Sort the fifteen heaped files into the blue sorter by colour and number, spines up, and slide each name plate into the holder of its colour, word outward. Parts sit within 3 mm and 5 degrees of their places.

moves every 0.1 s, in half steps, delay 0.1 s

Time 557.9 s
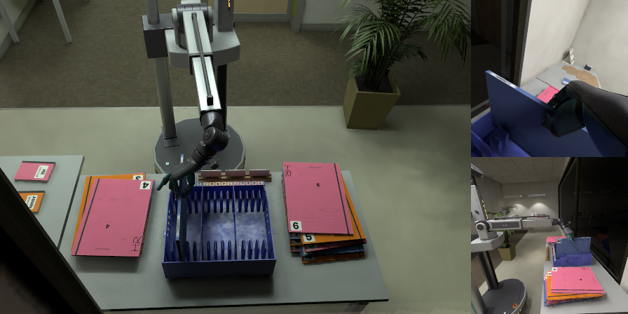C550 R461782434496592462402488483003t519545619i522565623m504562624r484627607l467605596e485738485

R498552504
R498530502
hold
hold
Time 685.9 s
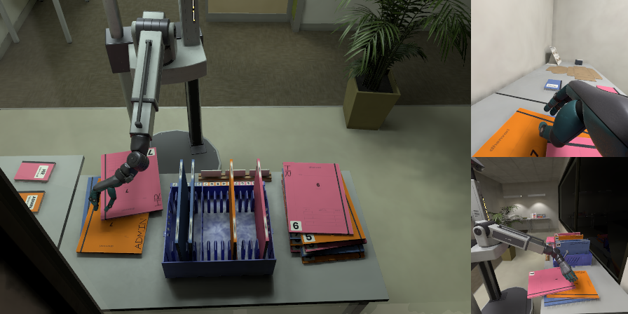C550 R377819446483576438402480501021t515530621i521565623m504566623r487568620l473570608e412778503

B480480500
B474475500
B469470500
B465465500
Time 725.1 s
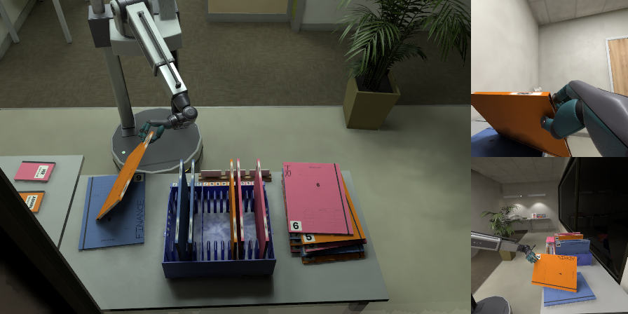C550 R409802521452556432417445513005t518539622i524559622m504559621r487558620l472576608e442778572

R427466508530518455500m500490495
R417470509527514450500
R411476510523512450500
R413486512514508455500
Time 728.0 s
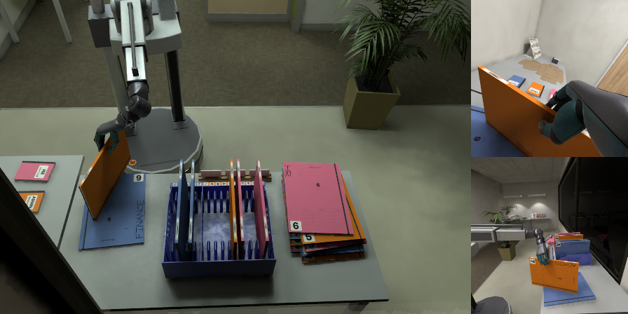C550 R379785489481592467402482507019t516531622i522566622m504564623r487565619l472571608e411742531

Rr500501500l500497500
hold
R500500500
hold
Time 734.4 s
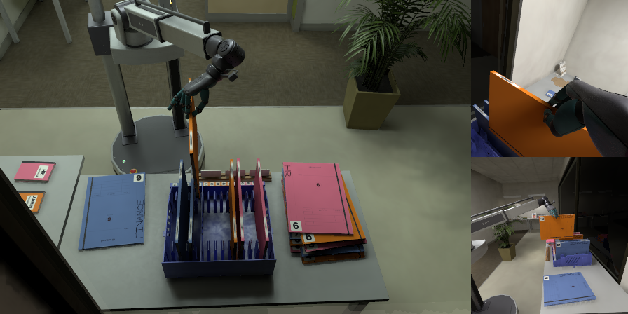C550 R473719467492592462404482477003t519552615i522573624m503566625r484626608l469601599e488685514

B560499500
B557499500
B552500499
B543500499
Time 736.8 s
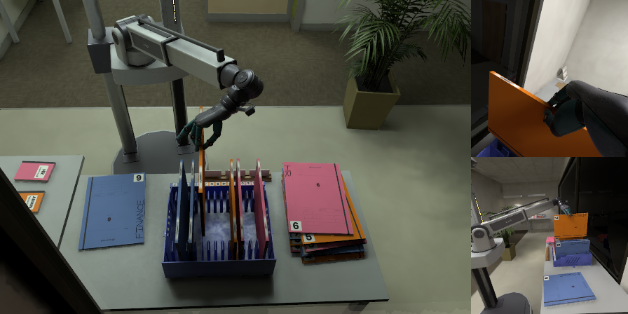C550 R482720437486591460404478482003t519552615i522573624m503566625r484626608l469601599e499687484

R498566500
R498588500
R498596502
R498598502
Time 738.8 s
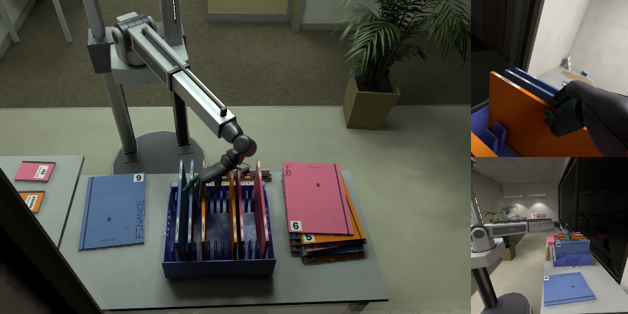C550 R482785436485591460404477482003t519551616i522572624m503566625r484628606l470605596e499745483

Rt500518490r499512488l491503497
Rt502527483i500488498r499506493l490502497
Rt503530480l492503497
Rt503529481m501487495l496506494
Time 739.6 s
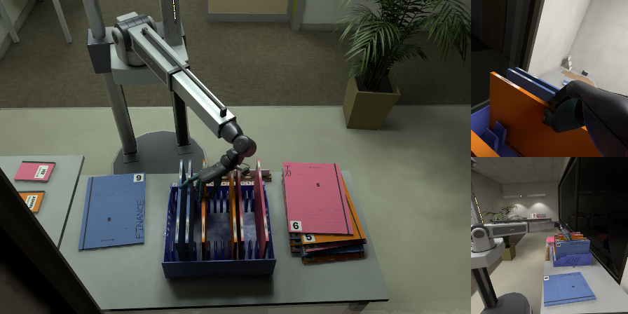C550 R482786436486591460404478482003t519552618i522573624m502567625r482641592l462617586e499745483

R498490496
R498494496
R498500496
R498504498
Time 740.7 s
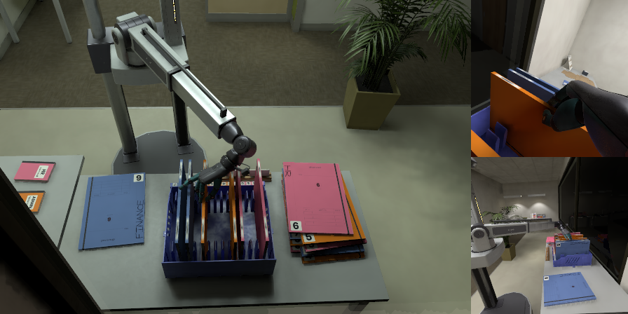C550 R482786435486591460404478482006t519550617i522574624m502569625r482641592l462621581e499745482

Rt498485503m500505500
R498502500i499501500m501499499
Ri499501500m502497499
Ri499503499m502497498
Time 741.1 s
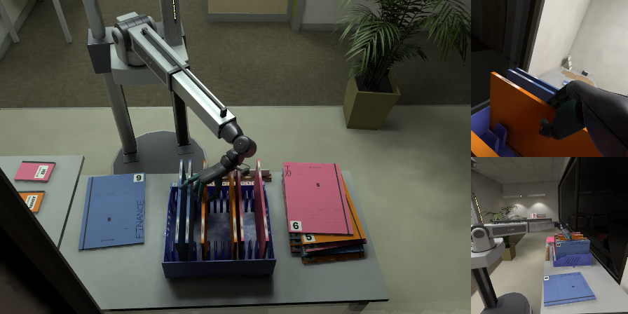C550 R482786435486591460404478482028t517533621i522577624m502575625r482641592l462621581e499745482

Ri500504500
Ri500505499
hold
hold
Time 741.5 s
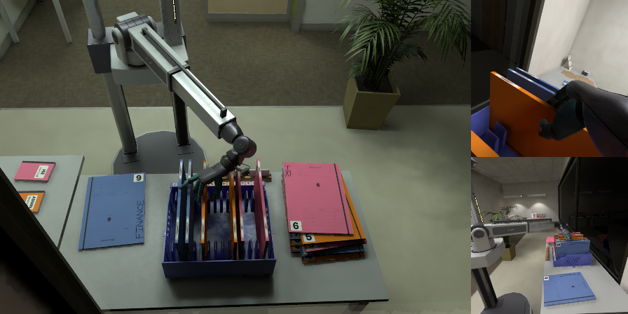C550 R482786435486591460404478482029t517533621i521582624m504572623r482641592l462621581e499745482

Ri500501500
hold
R500500498
hold
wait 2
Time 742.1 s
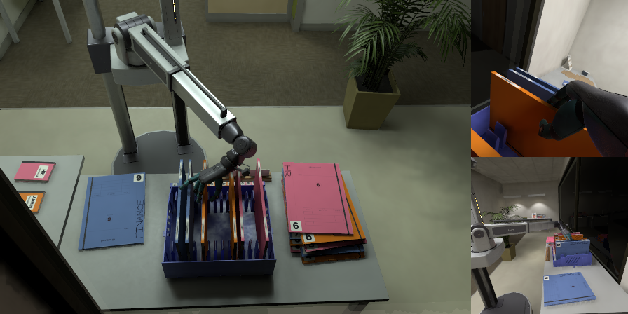C550 R482786435486591460404478482030t517533621i521583624m504572623r482641592l462621581e499745482

R496464498t498476501i500503499m500496500r505462526l508483516
R492430497t498480501i500499499m500493500r505454527l510476520
R480410496t499487501i500495500m500490500r504456521l508476518
R464416493498500500500i500491500m500495500r501475505l504485508
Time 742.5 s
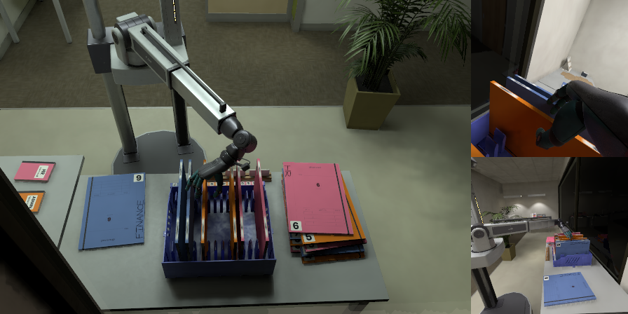C550 R480774435486591460404478482045t515514622i521582623m504566623r487600618l471600600e497735482

R425446483494502499500i500489500m500495500r500485501l501493503
R386482474492504499500i500491500r500488500l500494502
R368510472490506499500t500503500i500491500r500489500l500496502
R368524472490506499500t500506500i500491500r500489500
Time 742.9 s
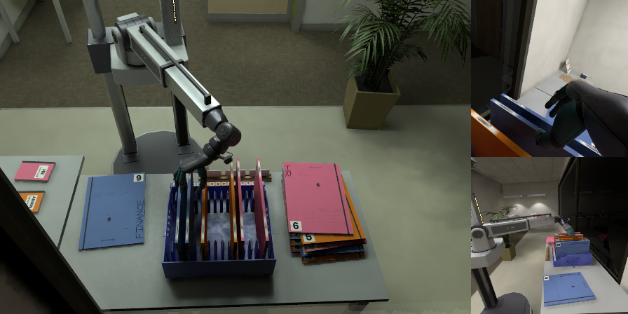C550 R460768430486589456404478486034t515517623i521570623m504561623r487582619l472591603e480730480

R374540473490504499500t500508500r500489500l500496502
R378554473492504499500t500508499i500494499r500488500l500494502
R380566475492504499500t500509500r500488500l500491502
R384572476492504499500t500510500r500490500l500490502
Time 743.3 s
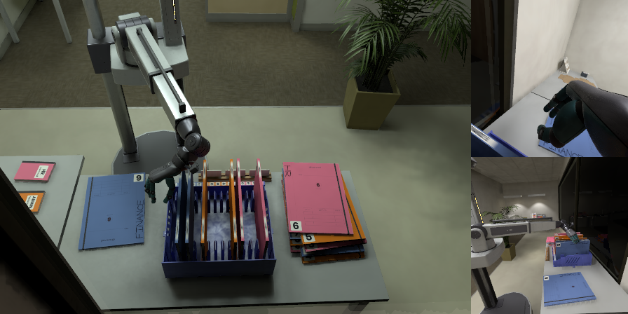C550 R435778425486586451403478490021t515526622i521562622m504561623r487568619l472584606e458740478

R386574476492504499500t500503499m500499499r500495500l500490502
R388574476492504499500t501515494i499491498m500495498r500497500l500490501
R386576476492506499500t499502500i500501501m500501500l500491501
R386576476492506499500t500503499i500502500m500499500l500491500
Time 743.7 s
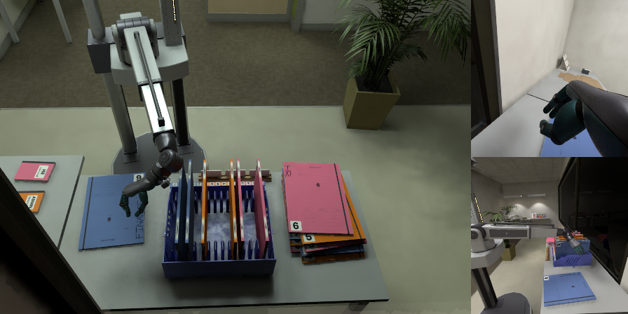C550 R411793420485583447403478494005t516537619i521557622m504558622r487562619l472572608e438755475

R386576476492504497500t501511496i500497499m500497499l500492500
R388576476492504497500t500498501i500501500m500501500l500498500
R388574476492504499500t500502500i499500500m500501500l500497500
R388574476492504499500t501508497i500496499m500499499
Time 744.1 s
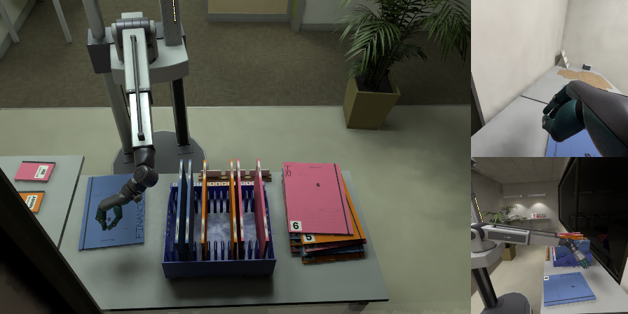C550 R387809415484580443402479498006t516538620i521559622m504559622r487562619l472566608e418769471

R386576476492504499500t499496502i500503501m500502501
R390574476492504499500t500499501i500503501m500500501
R405564480492504499500t499491503i500504501m500503501
R427552484494504499500
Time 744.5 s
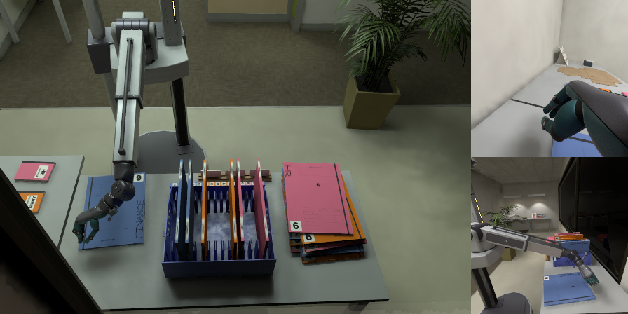C550 R365823411483577439402480501007t515538621i521561623m504560623r487562619l472564608e400783467

R459530490t500496501m500501500
Rt500498501
hold
R500500500
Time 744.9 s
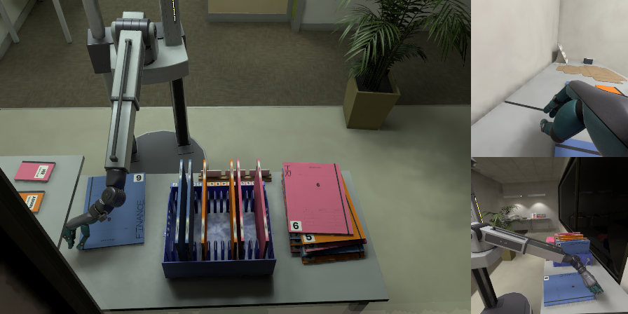C550 R360827410483576438402480503012t515534622i521561622m504561623r487562619l472564608e395787466

R500506498500498500500t500498500i500502500m500502500r500502500l500502500
R502526496500492500500t500494500i500506500m500506500r500505500l500505500
R506546497500486500500t500491500i500509500m500509500r500509500l500509500
R506558497500484500500t500489500i500511500m500511500r500510500l501510500
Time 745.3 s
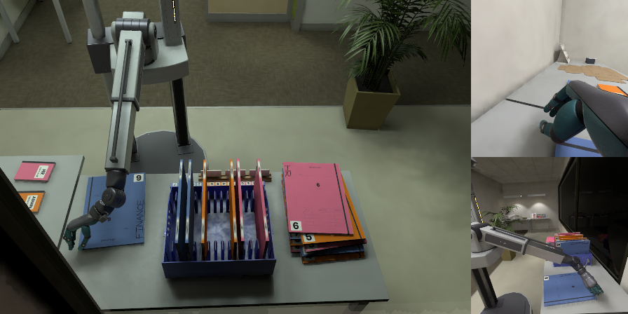C550 R361832409486576437402480498022t515529622i521566623m504566623r487567619l472568608e394791467

R508556499500484500500t500489500i500511500m500511500r500511500l500511499
R512540519500488500500t500488500i500511500m500511500r500511500l500511498
R518522542t500490500i500509500m500509500r500509500l500509498
R521508558500498500500
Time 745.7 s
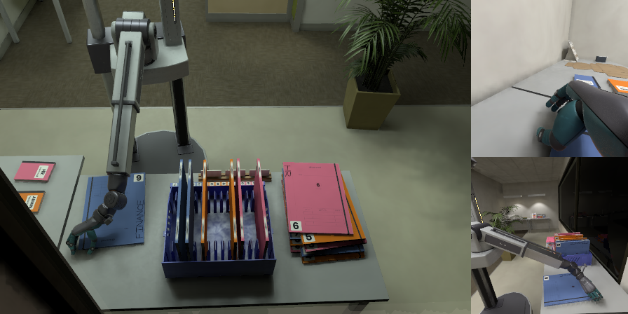C550 R363840413491576436403480490049t515516622i521579623m504580623r487580620l472582606e394799473

R521502560t500497500
R521502562
R523502562t497498500
R523502562
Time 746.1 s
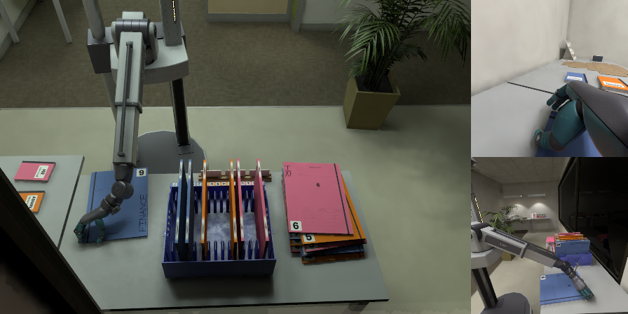C550 R368841426491576436403480489053t517514622i521582623m504582623r487583620l473584606e398798486

R521502562t496498500
R519502560r501500500
R518498552
R510478523t497499500
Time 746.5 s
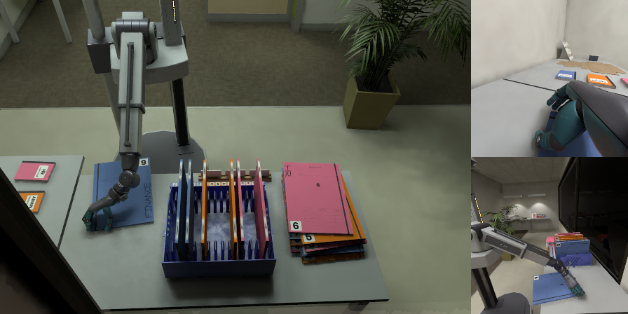C550 R372840439491576436403480489054t515513622i521582623m504582623r488583620l473584606e402797498

R500462496t497499500
R497470488t499500500
R499488494t501500500r499500500
Rt502501500
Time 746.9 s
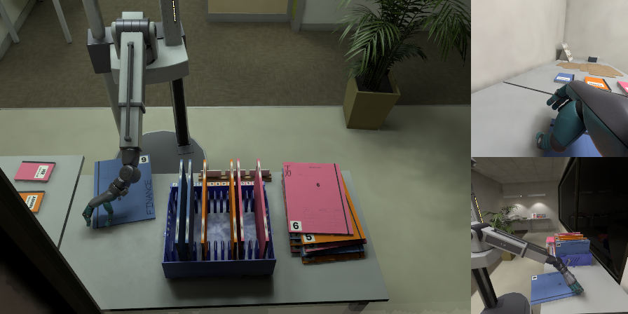C550 R372835438491576436403480489054t513512622i521582623m504582623r488583620l473584606e402792498

hold
hold
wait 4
R530492521501492512500t500503500i500494500m500497500r500497500l500497501
R564480546502484528500t500507500i500491500m500493500r500493500l500494501
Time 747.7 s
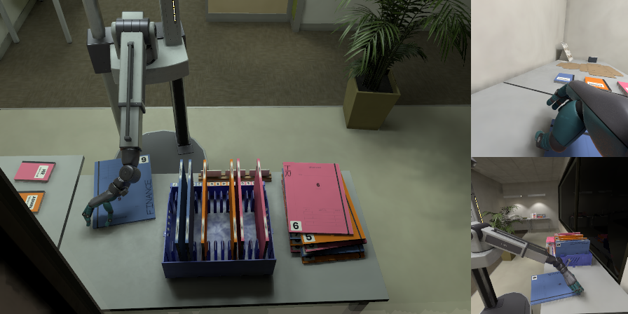C550 R375834440490576436404477487053t515514622i521581623m504582623r487582620l473584606e404792499

R590472568500478540500t500510500i500488500m500490500r500490500l500491502
R602470577502474544500t500509500i500495500m500489500r500489500l500489501
R609466580502472548500t500506500i500497500m500495500r500495500l500492501
R609466580502472548500t500504500i500497500m500496500r500495500
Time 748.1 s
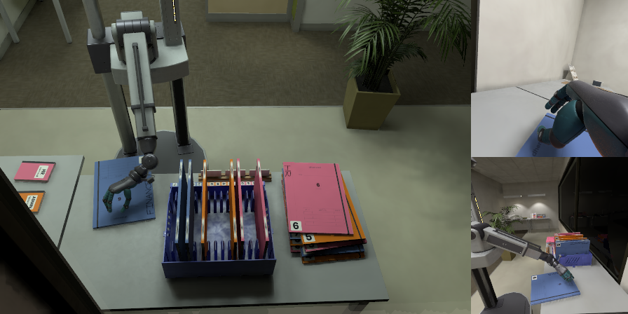C550 R394827455478572434419449471032t515523622i521571623m504570623r487571620l473572608e421793518

R609468582502470548500m500498500
R609468582502470548500t500500499i500501500m500499500
R607470582502472548500t501508498i500498500m500497500
R605470580502472546500t500501500i500501500m500499500l500501500
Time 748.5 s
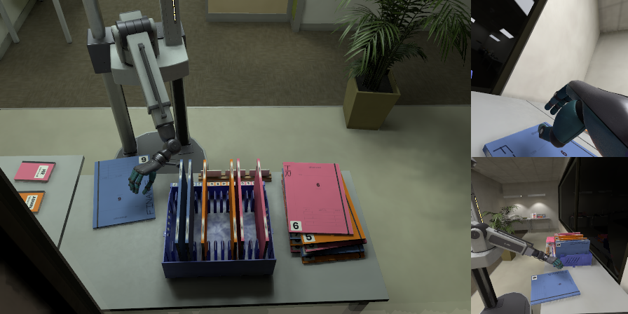C550 R417819473468563430449426456028t515526621i521570623m504568623r487568620l473571608e435794539

R590474568502476540500t500502500l499500500
R572480552503480532500t501508498i500496499m500498499
R540490528502488518500t500499500i500499500m500501500l500499500
R513496507
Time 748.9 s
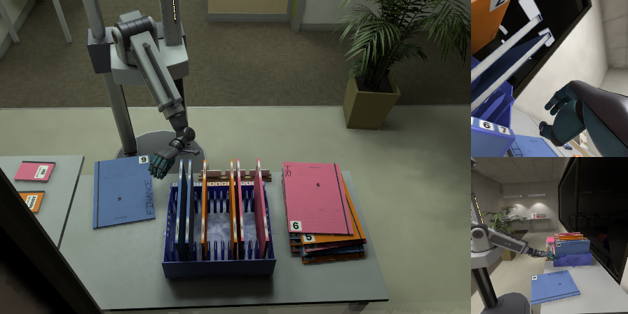C550 R432814484463556426474417450019t516532620i521567622m504566622r487568620l472571608e443793551

hold
R500502498500500500500
hold
hold
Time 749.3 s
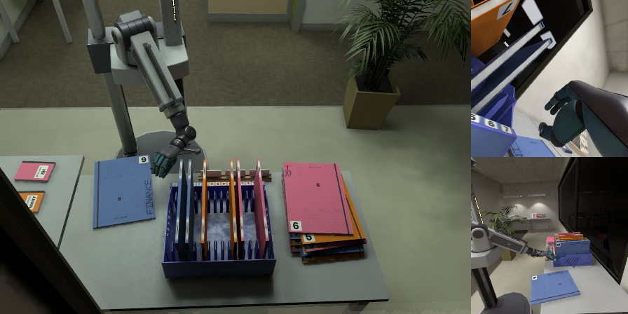C550 R432815484463556426475417450026t515527621i521568623m504568623r487568620l473570608e443793552

R498500498
B494498500
B483495500
B470492500
B458488499
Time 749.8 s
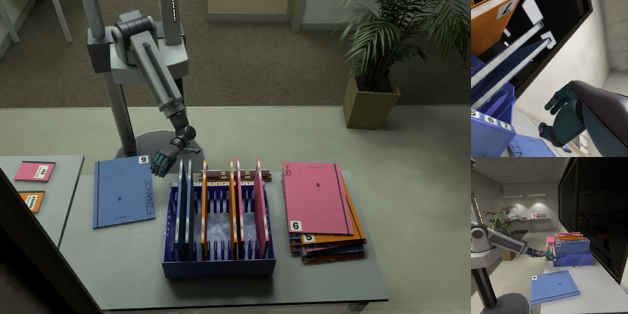C550 R430815487463556426475417449026t515527621i521568623m504568623r487568620l473570608e440793558

B449485499
B442484500
B438483500
B437482500
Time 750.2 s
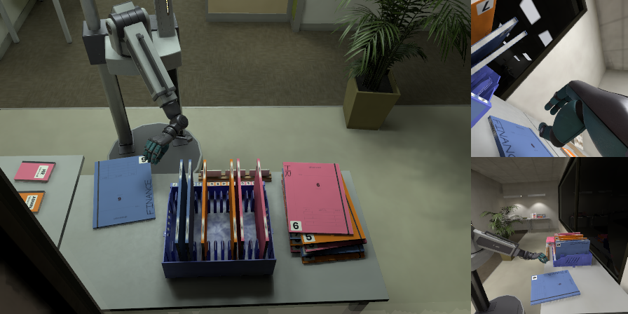C550 R419815508463556426475417450026t515527621i521568623m504568623r487568620l473570608e428793579

B438482500
B442484500
B450486499
B460489499
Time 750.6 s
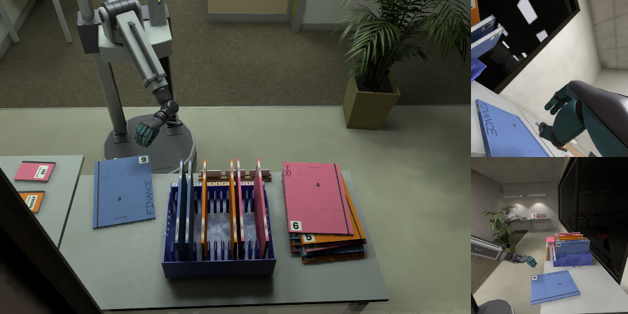C550 R406814531463556426475417450026t515527621i521568623m504568623r487568620l473570608e416793601

B471492500
B484495500
hold
hold
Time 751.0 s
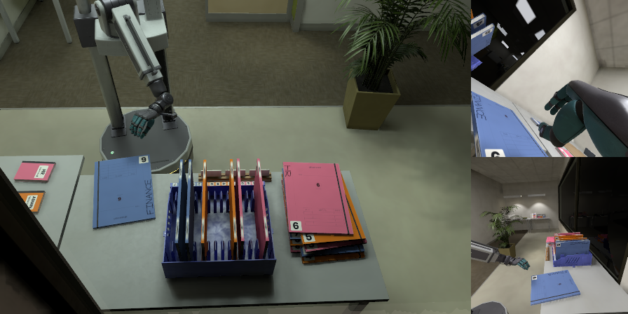C550 R401814540463556426475417450026t515527621i521568623m504568623r487568620l473570608e412794607

hold
hold
hold
hold
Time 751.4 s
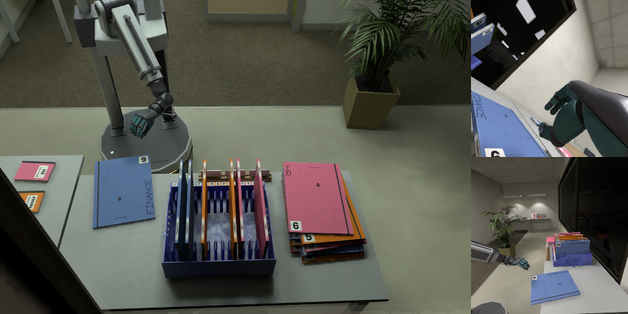C550 R401814540463556426475417450026t515527621i521568623m504568623r487568620l473570608e412793608

hold
hold
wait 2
R524530502
R547562508
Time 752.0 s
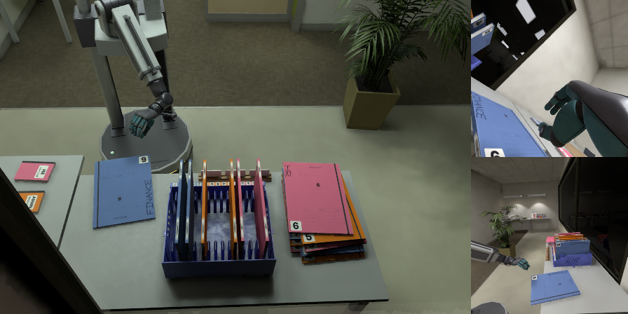C550 R403816541463556426475417450026t515527621i521568623m504568623r487568620l473570608e414795608

R557590509
R552602504
R531606495
R505594482502498500500
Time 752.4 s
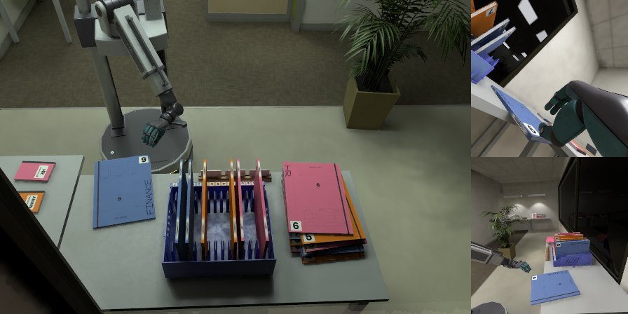C550 R413837542463555426475417450026t515527621i521568623m504568623r487568620l473570608e424814607

R483560460
R471526443
R465504435
R467498437
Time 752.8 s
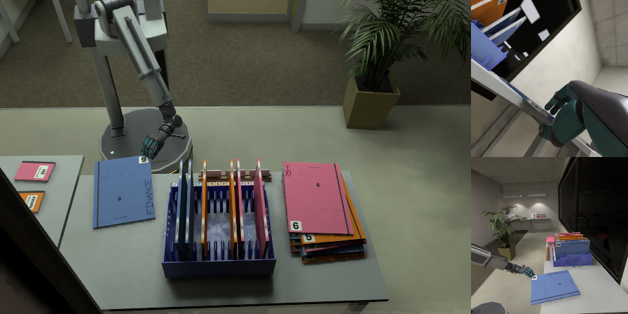C550 R408845532463556426476417450026t515527621i521568623m504568623r487568620l473570608e420822598

R478496454
R486498475
R493498489
hold
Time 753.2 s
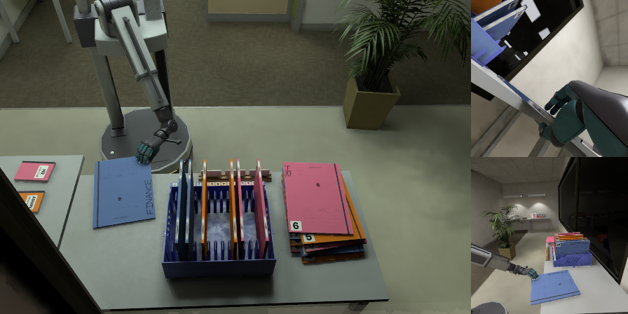C550 R405845525463556426475417449026t515527621i521568623m504568623r487568620l473570608e417822592

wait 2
R500500498
Rt501506501i500495500m500494500r500494500l500506500
Rt502518497i501491498m500492498r500495501
Rt503519496i501490498m500491498r500495500
Rt503522493i500489497m500490497r500494500
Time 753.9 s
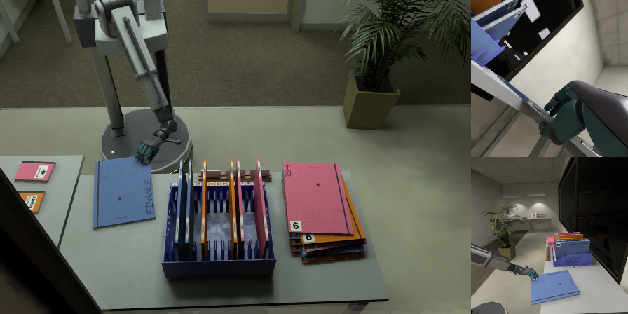C550 R405845525463556426476417450015t516534622i521564622m504564623r487564620l473575608e418822592

Rt503523492i500490498r501492499
Rt502523491
Rt501523490r501490497
Rt501524490i499489497
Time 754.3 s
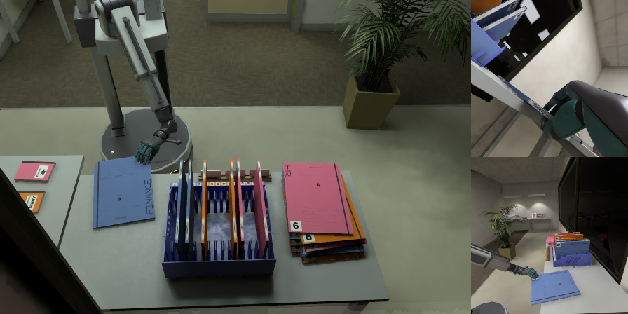C550 R405844525463555425476416451011t517539621i523565623m503565623r487563621l472576607e418822592

Rt500524490m501489496
hold
hold
R494468498504502482500
